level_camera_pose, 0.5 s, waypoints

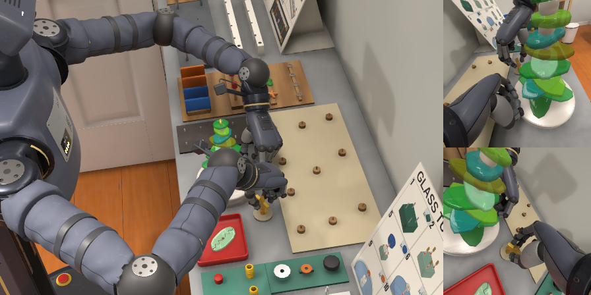R 0 1142 1009, 0 100 0, 72 0 69, 17, tips 15 31 125, 24 62 126, 6 63 125, -10 40 66, -21 39 59. L -28 1168 1132, -35 91 -22, -53 0 85, 0, tips 19 -38 104, 19 -55 105, 7 -44 67, -10 -41 59, -21 -40 54. Camera 2012, -5 69 72, 100 8 0
R500786502500600500572500569017t500500500i500500500m500500500r500500500l500500500 L493792533465591478447500585000t500500500i500500500m500500500r500500500l500500500

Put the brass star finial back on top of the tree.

L493794533464591478447500585000t498503502i499497502m500500505r500501505l500501503
